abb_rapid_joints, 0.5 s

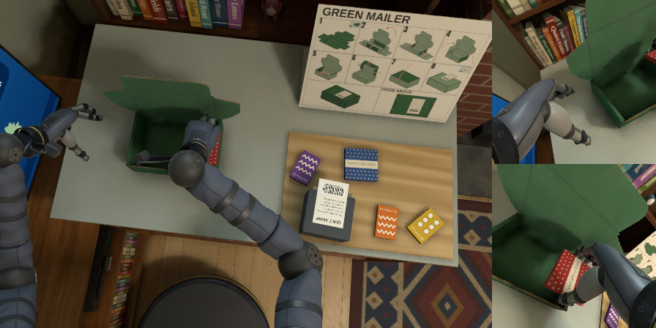R joints 58 6 -55 86 21 -94 53, 610 22 287, 0 0 -100, 100 1 0, 85, tips 15 -1 125, 21 100 126, 4 99 125, -12 99 122, -28 96 107. L joints 33 30 -1 94 48 -87 11, 604 295 288, -2 -34 -94, -100 7 0, 93, tips 15 8 124, 21 -98 126, 4 -102 126, -12 -103 122, -28 -100 105. Torso joints 652. Base. Camera 351 -127 1214, 24 3 -97, 11 -99 0
T_ROB_R: MoveAbsJ [58.3,5.6,-55.1,85.8,20.8,-93.7,53.3], vmax, fine, tool0;
T_ROB_R: g_MoveTo 85.0;
T_ROB_R: Set_thumb [15.2,-0.8,125.0];
T_ROB_R: Set_index [21.1,99.5,125.9];
T_ROB_R: Set_middle [4.0,99.0,125.5];
T_ROB_R: Set_ring [-12.1,98.7,121.6];
T_ROB_R: Set_little [-27.5,95.9,106.6];
T_ROB_L: MoveAbsJ [32.7,29.7,-1.3,93.7,47.8,-86.7,11.0], vmax, fine, tool0;
T_ROB_L: g_MoveTo 93.4;
T_ROB_L: Set_thumb [15.0,8.2,124.0];
T_ROB_L: Set_index [20.7,-98.2,126.5];
T_ROB_L: Set_middle [3.9,-102.3,125.6];
T_ROB_L: Set_ring [-12.2,-102.7,121.6];
T_ROB_L: Set_little [-27.8,-100.0,104.7];
Set_torso [651.5];
Set_base [0.0,0.0,0.0];

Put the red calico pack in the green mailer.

T_ROB_R: MoveAbsJ [69.2,-10.4,-69.2,61.9,26.6,-84.0,63.6], vmax, fine, tool0;
T_ROB_R: g_MoveTo 70.3;
T_ROB_R: Set_thumb [13.2,15.2,125.0];
T_ROB_R: Set_index [20.9,93.4,127.1];
T_ROB_R: Set_middle [4.6,92.9,126.3];
T_ROB_R: Set_ring [-11.6,93.5,122.0];
T_ROB_R: Set_little [-27.8,97.6,106.3];
T_ROB_L: MoveAbsJ [32.8,29.7,-1.3,93.7,47.8,-86.8,11.0], vmax, fine, tool0;
T_ROB_L: g_MoveTo 93.7;
T_ROB_L: Set_thumb [15.1,8.5,124.7];
T_ROB_L: Set_index [20.8,-102.1,125.2];
T_ROB_L: Set_middle [4.0,-102.5,125.6];
T_ROB_L: Set_ring [-12.1,-102.8,121.6];
T_ROB_L: Set_little [-28.2,-101.4,103.9];
Set_base [0.1,0.0,0.0];
